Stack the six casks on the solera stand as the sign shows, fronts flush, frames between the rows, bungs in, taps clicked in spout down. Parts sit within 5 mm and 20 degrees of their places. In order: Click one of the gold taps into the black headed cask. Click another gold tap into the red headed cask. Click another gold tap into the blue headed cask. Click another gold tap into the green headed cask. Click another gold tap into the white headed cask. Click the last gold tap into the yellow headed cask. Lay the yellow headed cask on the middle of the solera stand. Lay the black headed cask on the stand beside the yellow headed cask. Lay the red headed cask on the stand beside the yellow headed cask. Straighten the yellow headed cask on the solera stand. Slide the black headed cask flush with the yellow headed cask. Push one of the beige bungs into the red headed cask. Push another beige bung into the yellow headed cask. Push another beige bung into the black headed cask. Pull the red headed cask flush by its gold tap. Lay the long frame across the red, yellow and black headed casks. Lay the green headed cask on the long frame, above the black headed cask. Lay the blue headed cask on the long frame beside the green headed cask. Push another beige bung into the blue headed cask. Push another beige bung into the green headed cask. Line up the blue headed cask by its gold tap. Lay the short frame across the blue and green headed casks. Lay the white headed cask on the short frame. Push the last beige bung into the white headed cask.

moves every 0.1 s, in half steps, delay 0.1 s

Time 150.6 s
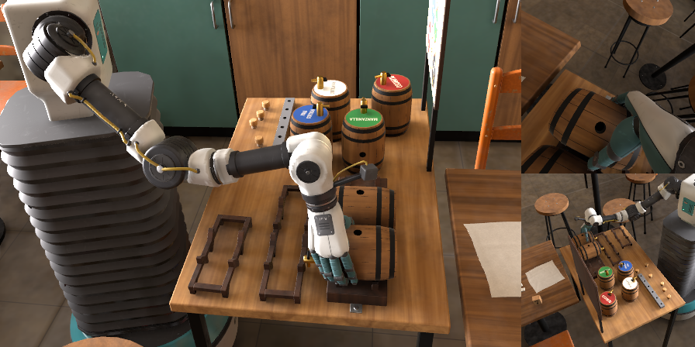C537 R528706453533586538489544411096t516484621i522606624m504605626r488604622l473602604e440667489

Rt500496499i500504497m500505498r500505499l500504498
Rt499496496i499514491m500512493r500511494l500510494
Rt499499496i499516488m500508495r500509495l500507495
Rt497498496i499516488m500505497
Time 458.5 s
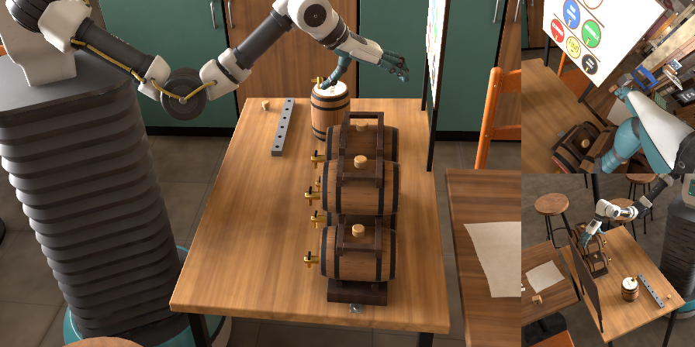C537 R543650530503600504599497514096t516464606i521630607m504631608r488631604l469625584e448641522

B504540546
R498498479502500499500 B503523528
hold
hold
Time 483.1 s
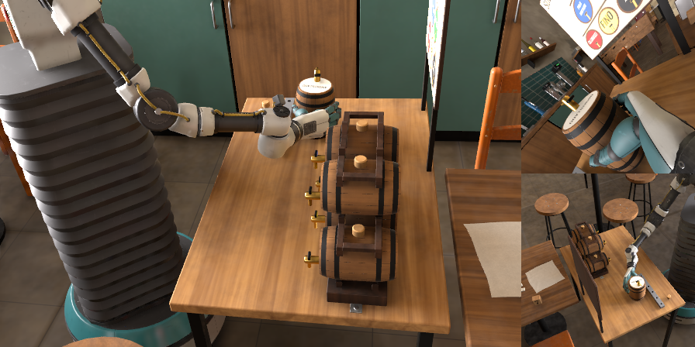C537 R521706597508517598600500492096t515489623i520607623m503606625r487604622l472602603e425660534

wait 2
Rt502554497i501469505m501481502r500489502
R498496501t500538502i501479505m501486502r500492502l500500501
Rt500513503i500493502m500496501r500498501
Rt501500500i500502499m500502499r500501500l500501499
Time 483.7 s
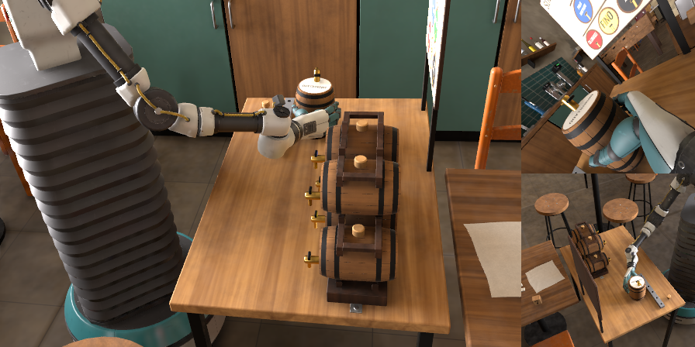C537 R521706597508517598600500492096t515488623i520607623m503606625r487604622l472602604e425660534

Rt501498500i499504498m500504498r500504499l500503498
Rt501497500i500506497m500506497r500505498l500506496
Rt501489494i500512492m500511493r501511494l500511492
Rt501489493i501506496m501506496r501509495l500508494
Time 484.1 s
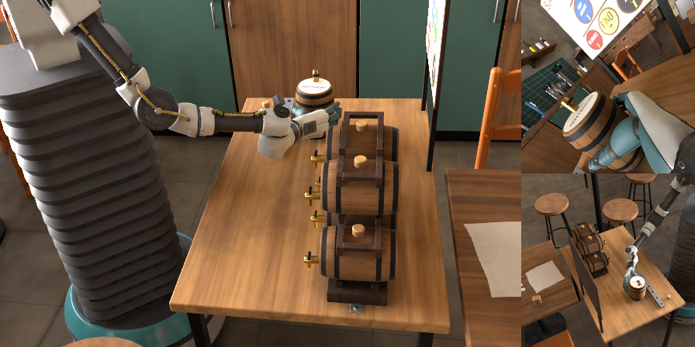C537 R521706597508517598600500492096t514483621i520612621m503611623r487609620l472606601e425660534

Rt501491493i501502499l500505497
Rt500498498
Rt502503501
hold
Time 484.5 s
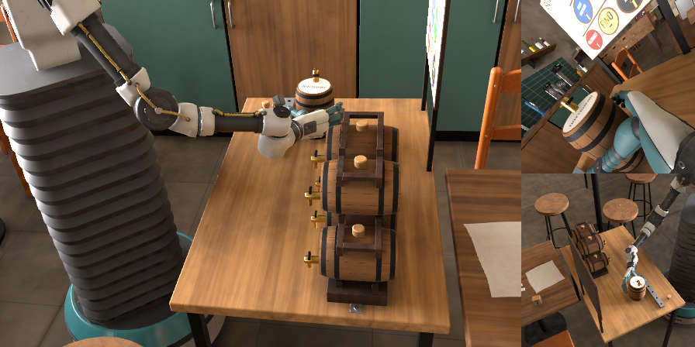C537 R521706597508517598600500492096t516474615i521616618m504616619r488617616l472613596e425660534

Rt502503502
Rl500501499
Rt498501500
hold
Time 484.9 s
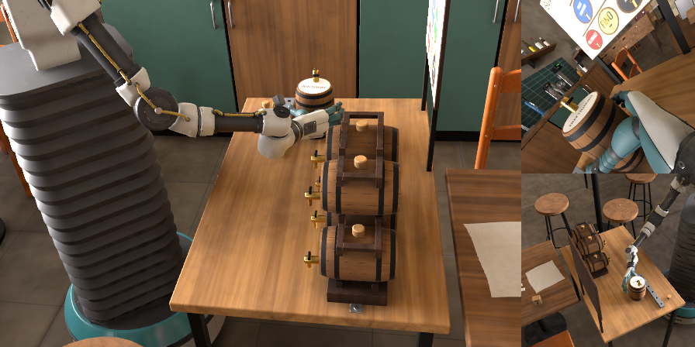C537 R521706597508517598600500492096t517478618i521616619m504616620r488617616l472612597e425660534

hold
R498500505502500499500t499500500
R499502507506500498500
R498502512508500499500
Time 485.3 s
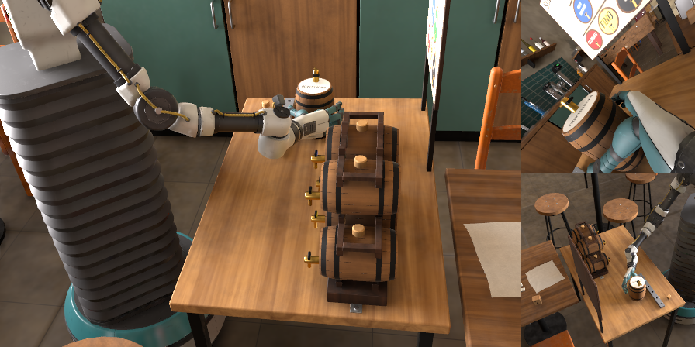C537 R521707598508516598600500492096t515478617i521616619m504616620r488617616l472612597e426660535

R498500512508500499500
R498500512508500499500
R498500510508500499500
hold
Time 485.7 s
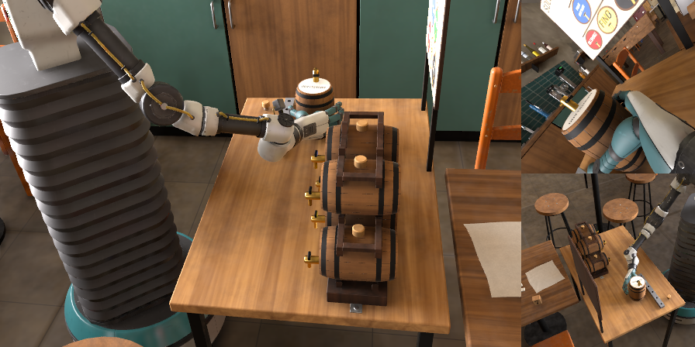C537 R521707599508511599600499492096t515479617i521616619m504616620r488617616l472612597e429658538

hold
R498496501
Rt500504503i500493504m500495503r500494503l500491506
Rl500490507
Ri500493504m500495503r500495503l500491506
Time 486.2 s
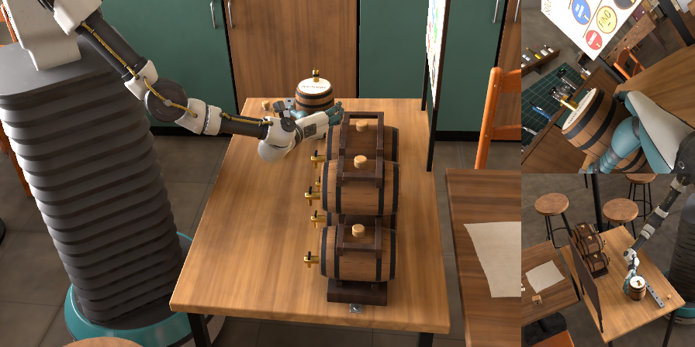C537 R521708600508509599600499492096t515480619i521613621m504614621r488614617l473607601e431658539

Rt500505503i500498501m500495503r500496503l499500500
Rt500501500m500496503r500496502
Rm500495502r500495502
Ri500499500m500495501r500494501
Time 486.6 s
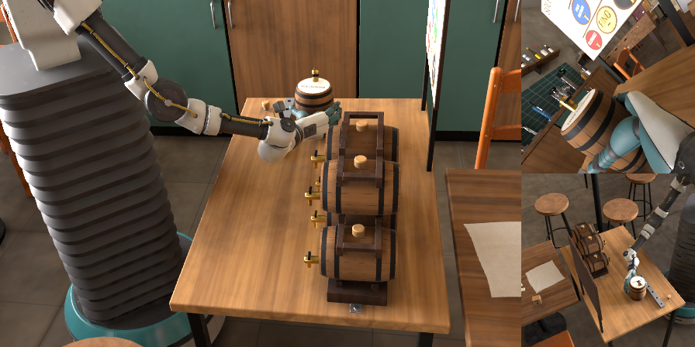C537 R521708600508509599600499492096t515480620i521611622m504609624r488609621l472603603e431658539

Rm500494500
Rt500523506i500487504m500494501l500498501
Rt501548504i500475505m500488501r500494501l500497502
Rt503567497i499466504m500482501r500491502l500498501
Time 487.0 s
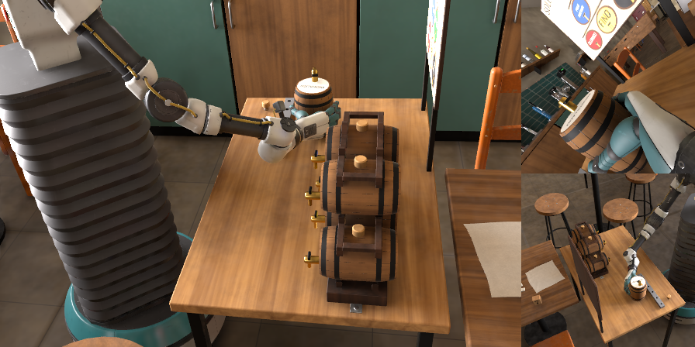C537 R521708600508509599600499492096t515483621i521606623m504605625r488605621l472601604e431658539

Rm500481501r500489502l500501500
Rt502564495i499466504m500479501l500497501
Rt501563495i500465505m500478501
Rt500563495l500499501
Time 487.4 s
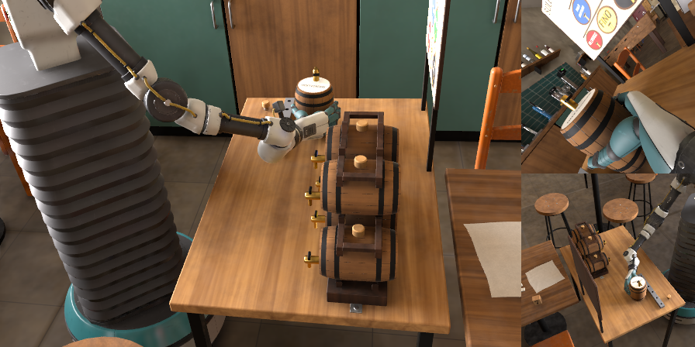C537 R521708600508509599600499492096t518487622i520607623m504606625r487605621l472600605e431658539

hold
Rt497563495i500463505m501477501r501488502l500501500
hold
R498492501t496562495l500498501
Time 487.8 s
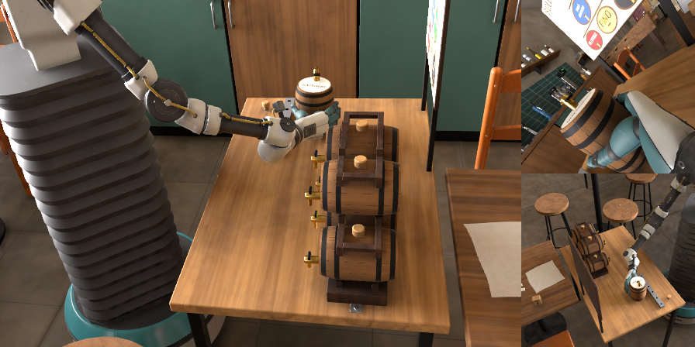C537 R521708600508509599600499492096t517487622i520607623m504606625r487605621l472601604e431658539

R498484501
R498474501
R499460503
R497452503
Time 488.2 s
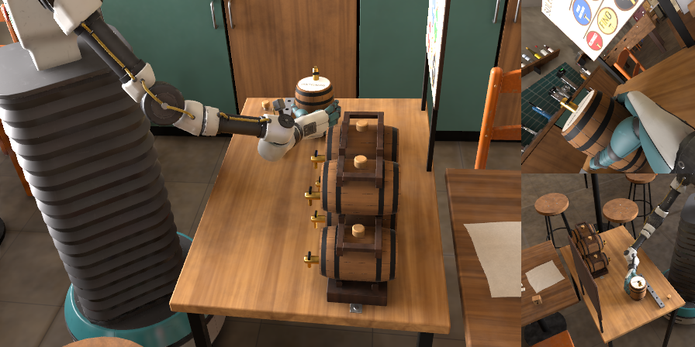C537 R521705600508510599600500492096t513487622i520607623m503607625r487606621l472602604e427659536

R496446502
R496456502
R498472501t504561496i500465504r502486503l500496502
hold
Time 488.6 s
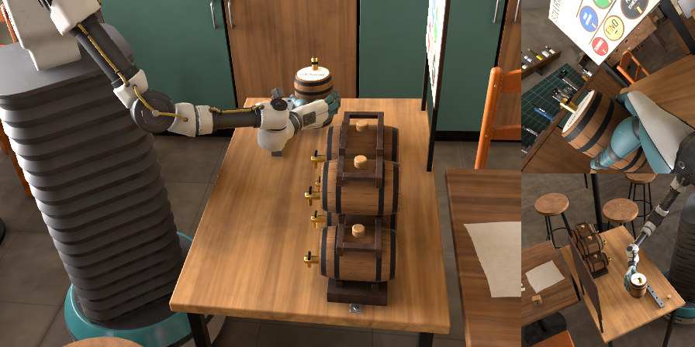C537 R521698600508509599600500492096t512487622i520607623m503607625r487606621l472602604e423661533

hold
hold
R498490494494494496500
R497486488485486491500t503560496r501487503l499498501
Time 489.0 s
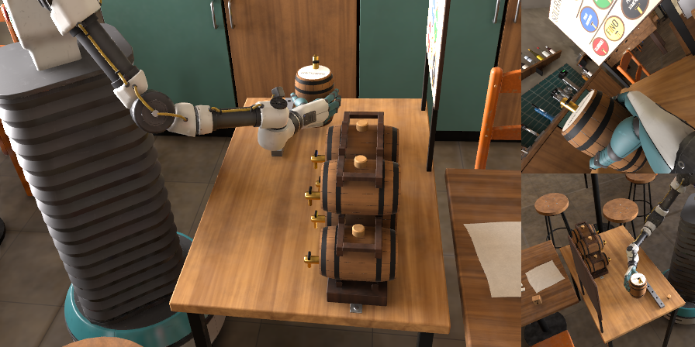C537 R521698600508509599600500492096t514487622i520607623m503607625r487606621l472602604e423661533

R499482481477480486500
R498482479473476483500
R499482477471476482500
R499482477471474482500
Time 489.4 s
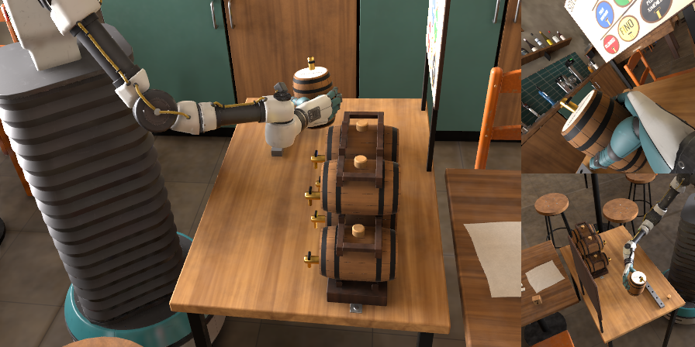C537 R521696596494527596599489509096t514487622i520607623m503607625r487606622l471602604e426658529

R497482477469476483500
R496484480470476484500
R496486480469476483500
R496486480469476483500
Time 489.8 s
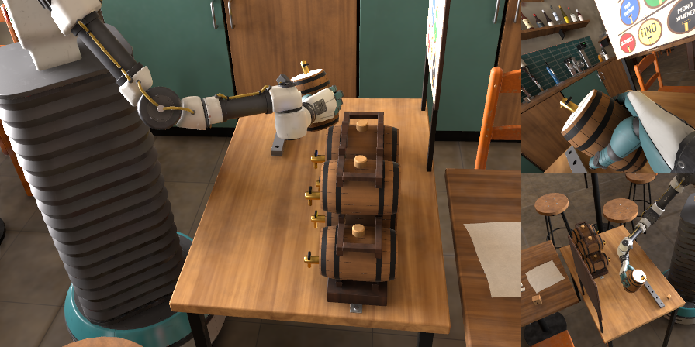C537 R520695591483547587594482528096t514487622i520607623m503607625r487606622l471602604e430655527

R496486480467476483500
R496484480468476485500
R496484480468476485500
R496484480470476484500
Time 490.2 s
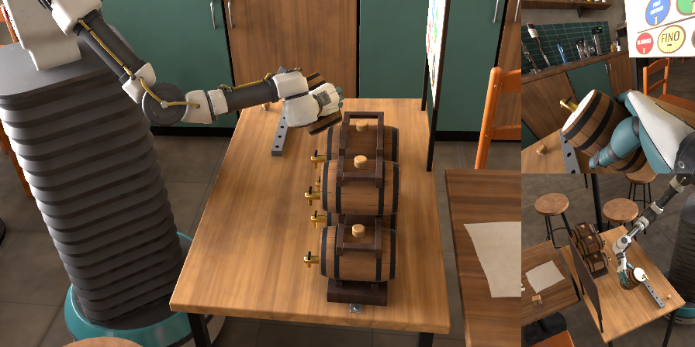C537 R520695587477564573587480545096t514487622i520607623m503607625r487606622l471602604e432653526

R494486481467476483500t501559496l500498501
R494486481467476483500
R492486482468476485500
R492486482468476485500
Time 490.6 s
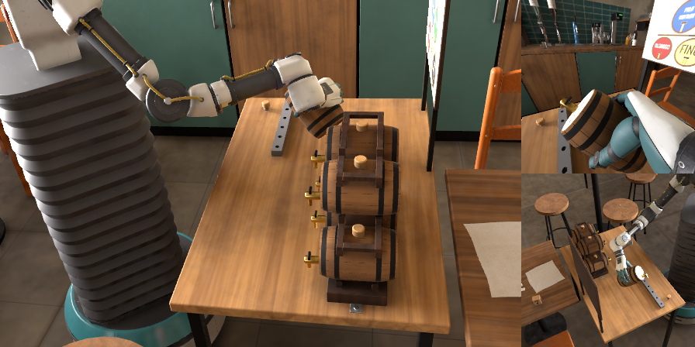C537 R519694582475581554577483562096t515487622i521607623m503607626r487606622l471602604e435652527

R495484483470476484500
R493486483467476483500
R492488482468476485500
R492486482468476485500i499466504r502488502l500502499
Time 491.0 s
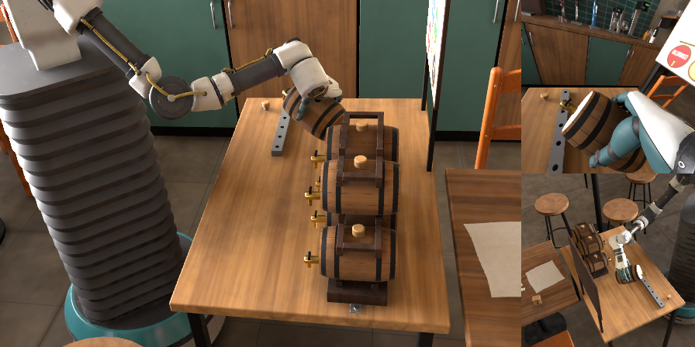C537 R518693577477593528563492578096t514488623i521605624m504606626r487605622l471600604e437651529

R492486482468476485500
R490486482467476483500
R490488482467476483500
R490488482468476485500
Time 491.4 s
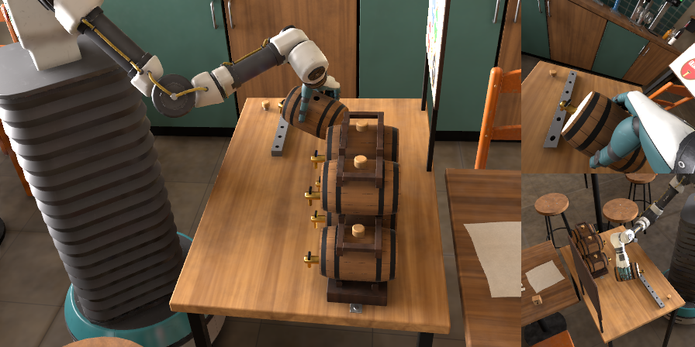C537 R517692573484598507551502586096t514488623i521605624m504606626r488605622l471602603e437651532

R490488482468476485500
R490488482468478485500
R492488486473480487500
R491488489477484492500
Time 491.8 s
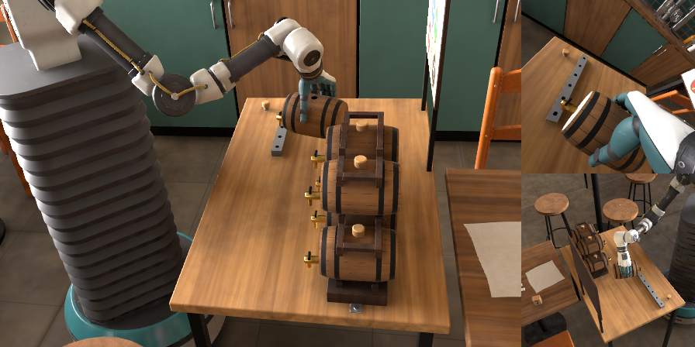C537 R517691568494599484538517591096t516489623i521606624m504606626r488605622l471602603e437653536

R493490494487492495500t499556496r501488502
hold
hold
hold
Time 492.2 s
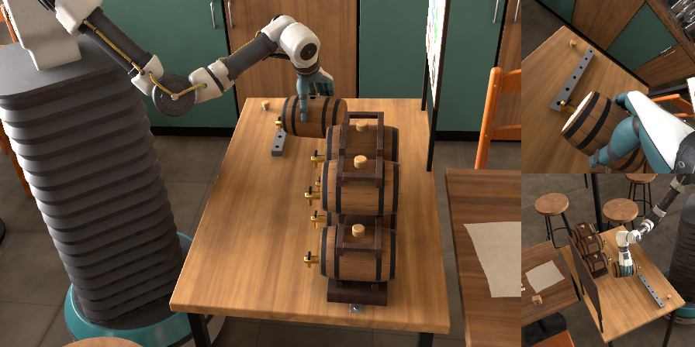C537 R516691567498597476534523591096t515489623i521606624m504606626r488605622l471602603e436654538

hold
B497496504
B491489511
Rm502477500 B484480519
B479474525
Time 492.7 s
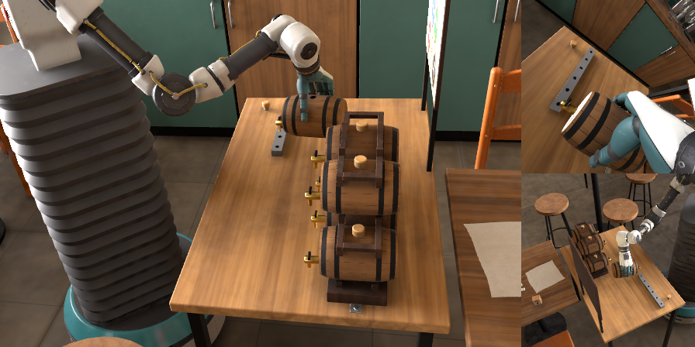C537 R516691568499597476533523592096t514489623i521605624m504606626r488605622l472602603e436654536

B476470528
B477470528
B479473526
B482478522
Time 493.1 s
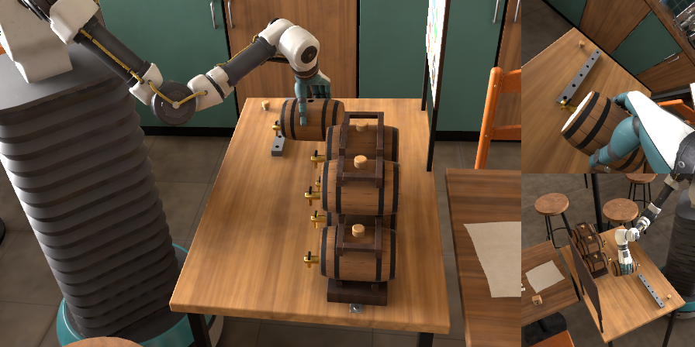C537 R514691562501597477525522594096t515489623i521605624m504606626r488605622l471602603e438654525

B488485515
Rr500487502 B495493507
hold
hold
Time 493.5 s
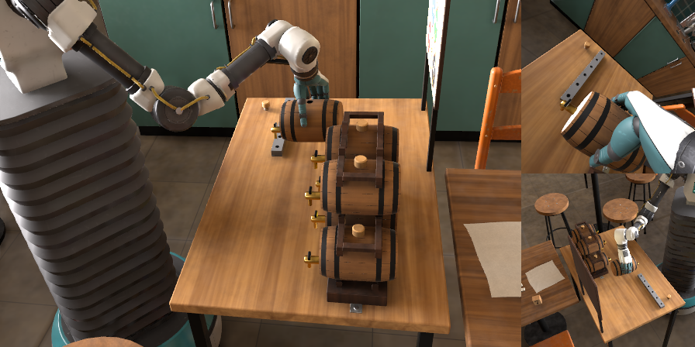C537 R514691562502597477521522595096t515489623i521605624m504606626r488605622l471602603e438654523

R491498493500490500500 B500500500
R478502474501478502500
R467506457501466502500i499465504m501475501r501486503
R462506455499460503500
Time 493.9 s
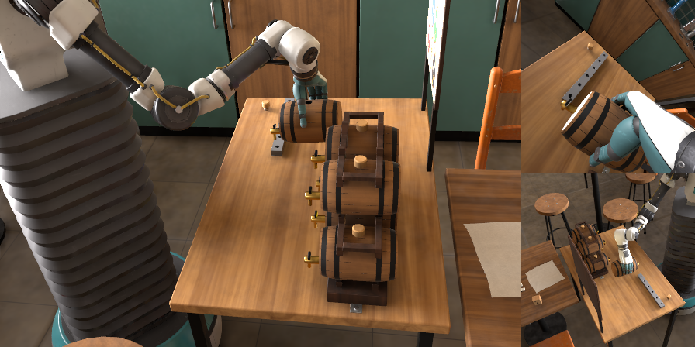C537 R512692560503597477512523597096t515490623i521606624m504606625r487605622l472602603e437654518

R461508458499458503500
R459508459499456503500
R458510457502456504500
R457508455502456504500
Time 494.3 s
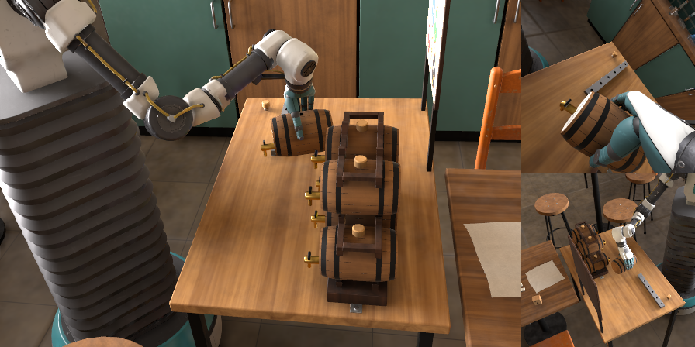C537 R505695551508597478484523596096t515489623i521605624m504605626r488604622l472602603e436653508

R457508455502458504500
R459508454501458502500
R457510455501458502500
R457510455502456504500
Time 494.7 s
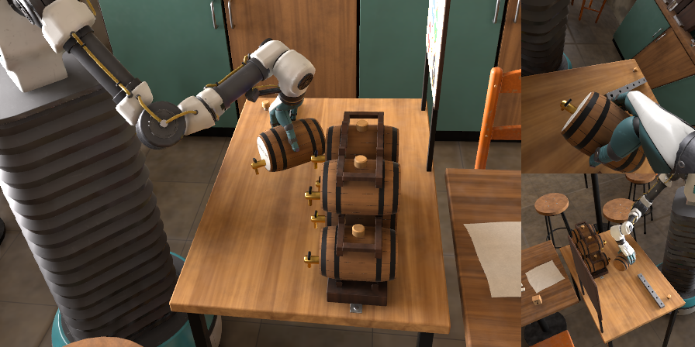C537 R498698542512598482457521588096t515489623i521606624m504606626r487605622l472602603e433651498

R457512453502456504500
R458514452502458504500
R463512457501462502500
R465510463501466502500
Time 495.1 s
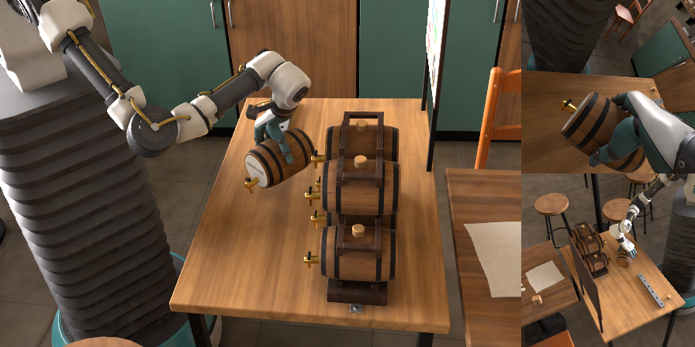C537 R491701535514598487436519574096t515490623i521606624m504606626r487605622l472602603e431650492

R476518478501478502500
R486528486499488503500
R495522498
hold
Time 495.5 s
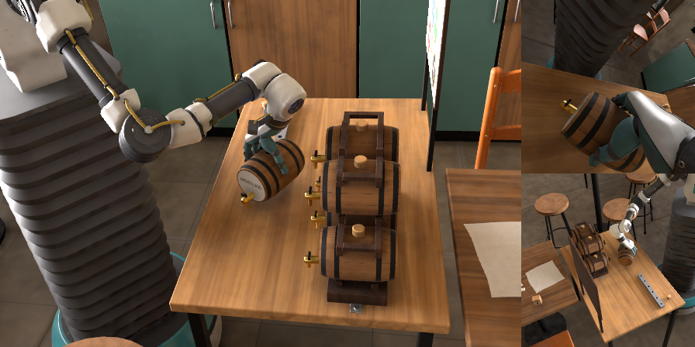C537 R486706529515598490424518562096t515490623i521606624m504606626r487605622l472602603e429650489

hold
hold
hold
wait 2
R501494502t498555496i499465503m501475500r502486502
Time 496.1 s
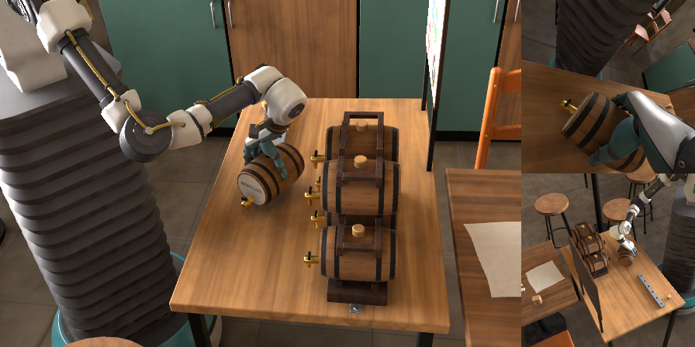C537 R486708529514598489424518562096t515490623i521606624m504606626r487605622l472602603e428651490

hold
hold
hold
R495502498501498502500
R494512496499498503500
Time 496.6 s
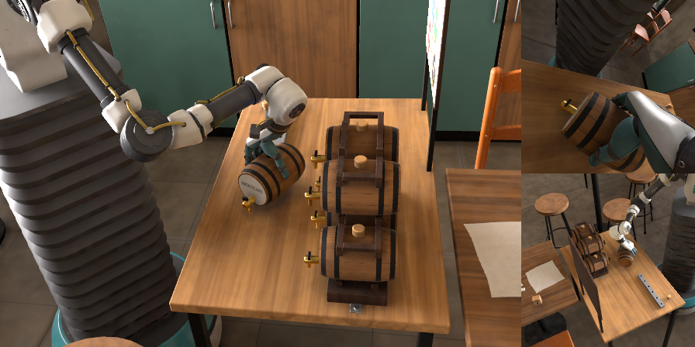C537 R487708529514598489424518562096t515490623i521605624m505606626r488605622l472602603e429651491

R495514498499498503500
R496510502
hold
hold
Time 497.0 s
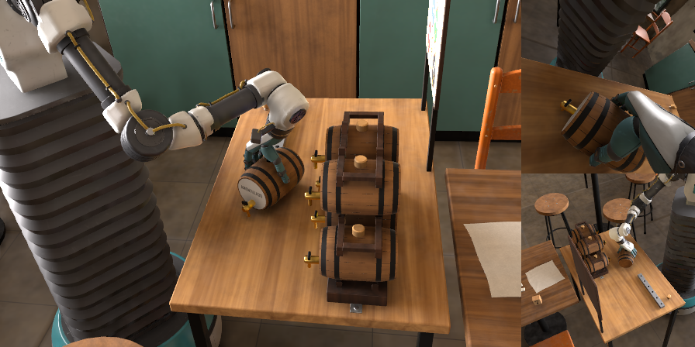C537 R486711529513599489423517561096t515490623i521605624m505606626r488605622l472602603e428652493

R496496500t498551498i499467504m501478501r501489502
Rt498536502i499477504m501485501r501492502
R498496501t499512503i500493502m500495501r500497501
Rt501499500i500501500m500501500r500501499l500501499
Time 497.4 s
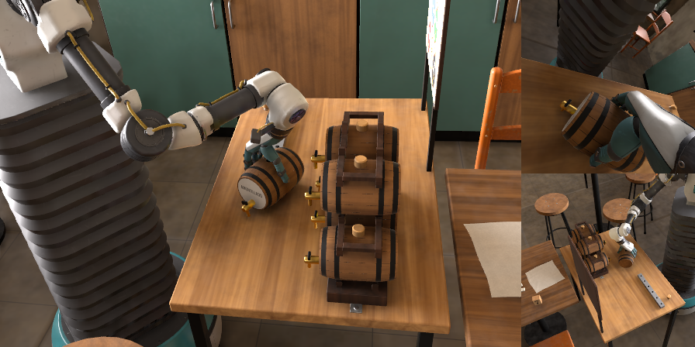C537 R486711529513599489423517561096t514489623i521605624m505606626r488605622l472602603e428652493

Rt501498499i500504498m500504498r500504498l500503498
Rt501497499i500505497m500506497r500506497l500506496
R498496501t500489494i500513491m500511492r500511494l500510493
Ri500509494m500507495r500507496l500507495
